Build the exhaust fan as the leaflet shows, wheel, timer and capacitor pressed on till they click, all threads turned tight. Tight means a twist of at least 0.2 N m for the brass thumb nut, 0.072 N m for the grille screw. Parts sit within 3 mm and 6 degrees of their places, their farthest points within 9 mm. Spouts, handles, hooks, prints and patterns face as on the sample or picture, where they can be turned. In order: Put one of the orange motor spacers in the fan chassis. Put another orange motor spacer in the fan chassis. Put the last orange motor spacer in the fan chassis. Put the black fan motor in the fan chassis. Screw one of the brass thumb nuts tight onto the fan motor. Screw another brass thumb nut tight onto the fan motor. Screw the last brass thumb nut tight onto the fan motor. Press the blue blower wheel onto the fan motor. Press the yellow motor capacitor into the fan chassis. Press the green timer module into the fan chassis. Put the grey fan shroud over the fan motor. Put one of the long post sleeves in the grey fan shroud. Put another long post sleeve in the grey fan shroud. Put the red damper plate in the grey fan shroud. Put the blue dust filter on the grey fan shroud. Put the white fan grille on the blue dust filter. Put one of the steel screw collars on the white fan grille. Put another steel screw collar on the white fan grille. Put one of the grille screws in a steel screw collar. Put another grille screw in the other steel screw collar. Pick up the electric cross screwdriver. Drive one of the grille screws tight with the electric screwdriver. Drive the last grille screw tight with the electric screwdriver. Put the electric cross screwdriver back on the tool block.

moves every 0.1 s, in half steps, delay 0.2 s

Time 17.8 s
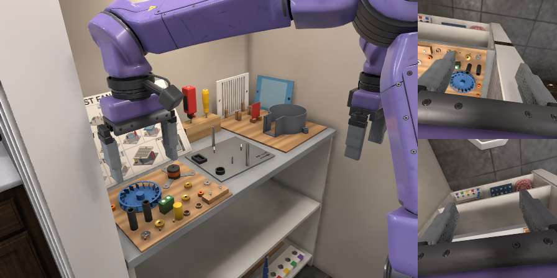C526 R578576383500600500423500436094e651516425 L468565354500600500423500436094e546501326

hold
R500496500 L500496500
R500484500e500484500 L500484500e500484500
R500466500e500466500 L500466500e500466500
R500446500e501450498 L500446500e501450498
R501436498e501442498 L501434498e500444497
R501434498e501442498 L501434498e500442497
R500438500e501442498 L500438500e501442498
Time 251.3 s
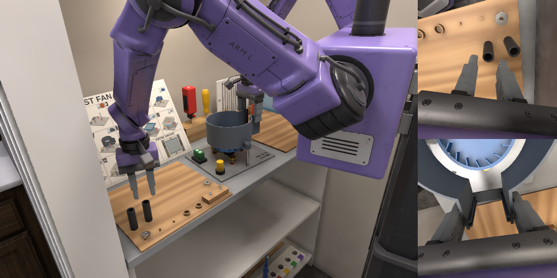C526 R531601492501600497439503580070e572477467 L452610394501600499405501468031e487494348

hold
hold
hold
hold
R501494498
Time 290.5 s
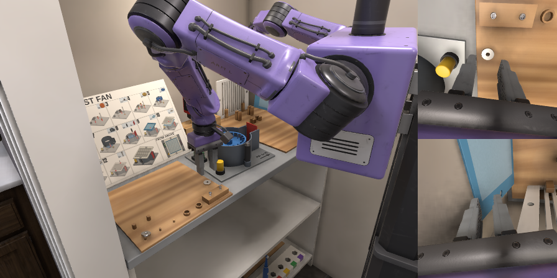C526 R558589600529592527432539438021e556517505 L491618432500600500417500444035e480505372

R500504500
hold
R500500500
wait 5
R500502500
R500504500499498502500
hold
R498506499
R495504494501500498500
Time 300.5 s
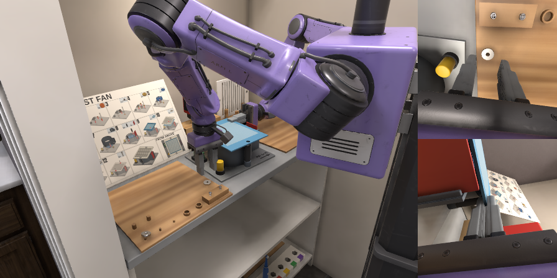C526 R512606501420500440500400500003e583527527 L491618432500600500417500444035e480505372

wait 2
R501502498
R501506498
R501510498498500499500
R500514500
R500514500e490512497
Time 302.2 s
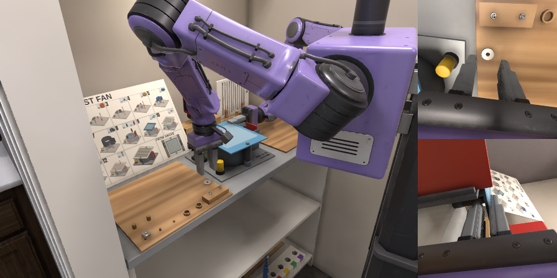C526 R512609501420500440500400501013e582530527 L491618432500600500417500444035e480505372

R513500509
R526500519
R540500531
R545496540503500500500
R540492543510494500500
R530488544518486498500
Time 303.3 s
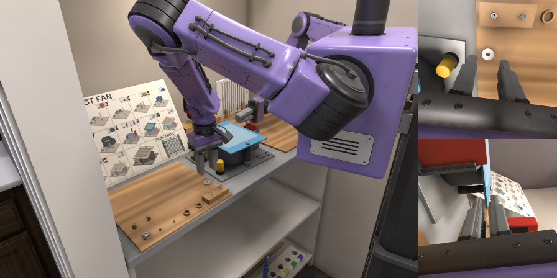C526 R521607512426509434499401487013e586524528 L491618432500600500417500444035e480505372

R517474559542470496500
R516474560542470496500
R516472560542470496503
R516472560542470496500
R516472560542470496500
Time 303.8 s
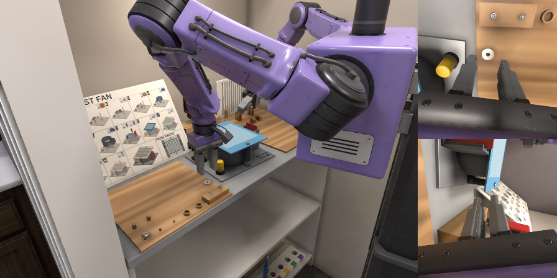C526 R525602523441532425502409459013e582515524 L491618432500600500417500444035e480505372

R518474562542470496500e476478478
R515474562541468495500e475482477
R516474563541468495500e476484478
R515472565542470496500e480484481
R515472565541470497500e480486481
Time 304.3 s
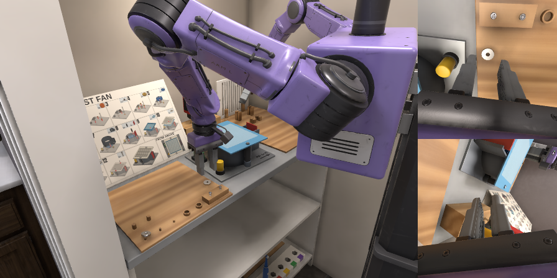C526 R528597536458555427511424436016e579510520 L491618432500600500417500444035e480505372

R515472565541470497503
R515472565542470496500
R514472566542470496500
R516472568542470496500
R516470568542468496500
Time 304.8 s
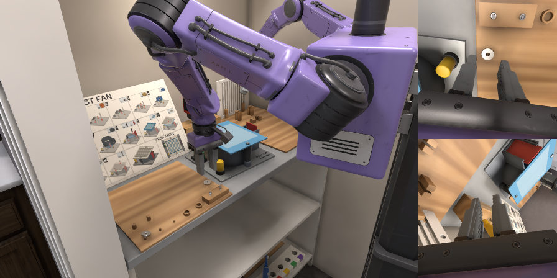C526 R531591549474575439525444421019e575507516 L491618432500600500417500444035e480505372

R515470569542468496500
R515468569542470496500
R515468569542470496500
R513468571542470496503
R512468570542470496500e481492479
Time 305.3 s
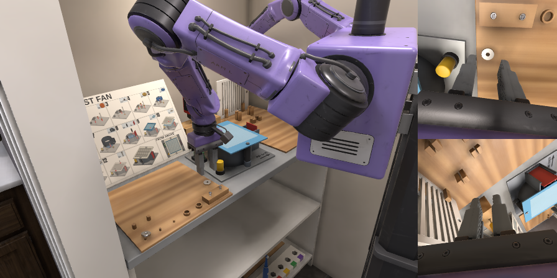C526 R534586562488590459541467415019e572505513 L491618432500600500417500444035e480505372

R511468571542470496500
R509470570542470496500
R502472570541470495500
R492474570534476497500
R480480569524482497500
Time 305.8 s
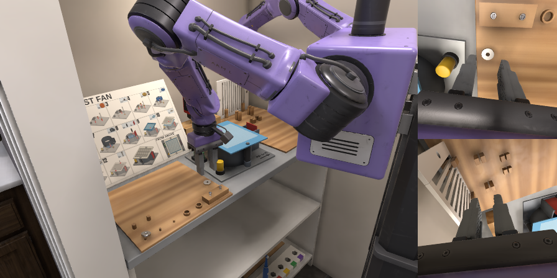C526 R537579577496599485558490419022e569503509 L491618432500600500417500444035e480505371

R474486560
R474494547
R481498530
R490498515503500500500
R497498505
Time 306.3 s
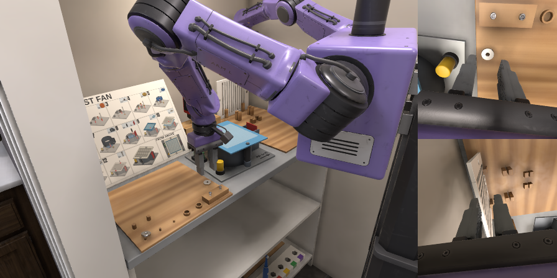C526 R534576589499600500567501426022e568510513 L491618432500600500417500444035e480505371

hold
hold
hold
R502512501
R504522501
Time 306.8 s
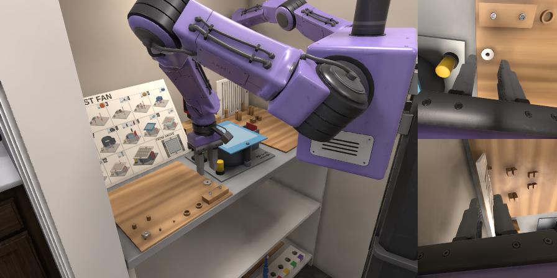C526 R532575591499600501567502426022e569513515 L491618432500600500417500444035e480505371

R504536501
R502542501
R502542501
R500534500
R500522500
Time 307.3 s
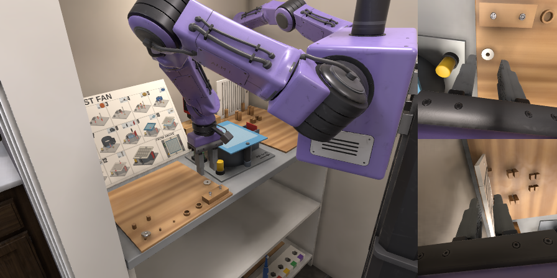C526 R533580591499600501567502426022e568514515 L491618432500600500417500444035e480505371

hold
hold
R500500500500500500478
hold
hold
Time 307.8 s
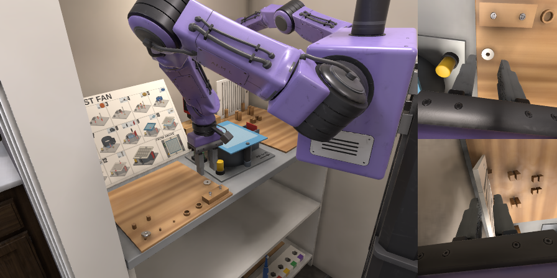C526 R533585592499600501567502426022e568516515 L491618432500600500417500444035e480505371

hold
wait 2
R500486500
R500472500
R500448500
R501430498499500502500
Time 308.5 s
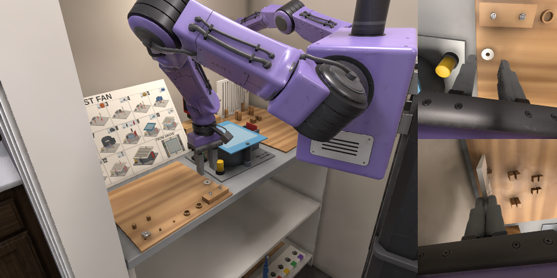C526 R533584592499600501567501426006e568516515 L491618432500600500417500444035e480505371

R501404491
R502392480e508454486
R501400447492506501500e503430458
R500420407484510501500
R499442374479516502500
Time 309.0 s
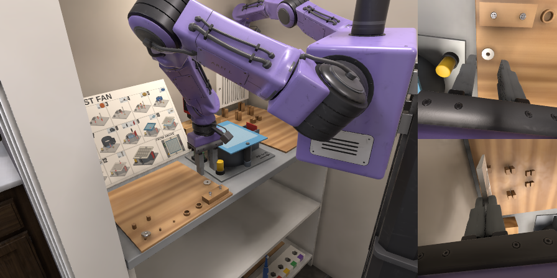C526 R533568590499600501567501426006e570511514 L491618432500600500417500444035e480505371

R499456357477516501500
R502464349477516501500
R501468346476516503500e510420404
R501470346474518501500
R501470346474518501500
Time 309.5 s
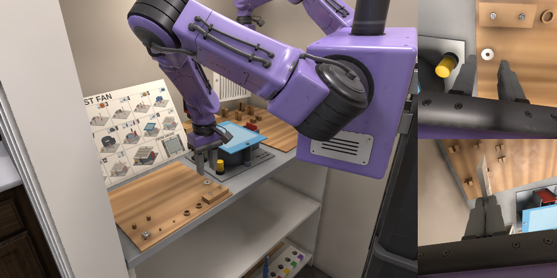C526 R532557566497599488560492420006e570492499 L491618432500600500417500444035e480505372

R499472347474518501500
R500478348474518501500e528452412
R502492352472518502500e527462421
R507506360469520502500
R506516384466522503500
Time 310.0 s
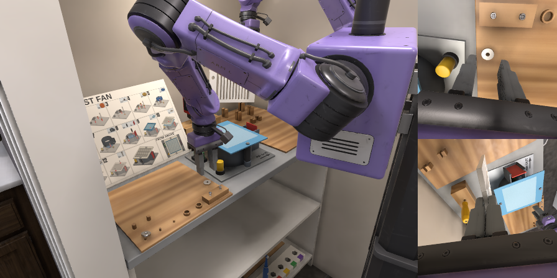C526 R532552536493596473550480416006e574479480 L491618432500600500417500444035e480505372

R505522407462526502500
R504524429459528503500
R504528439456528503500
R502530445458530504500
R504534446458530504500e516502533
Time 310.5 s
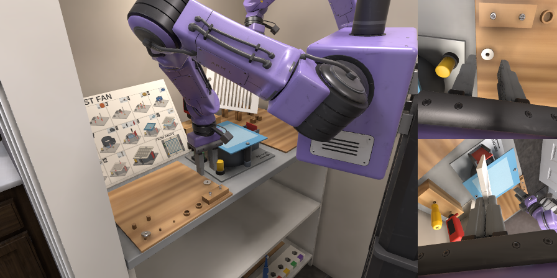C526 R533555515485587453536461415006e579474473 L491618432500600500417500444035e480505372

R504536449458530504500
R506540450458530504500
R505542452458530504500
R505544455459528503500
R505544455459528503500
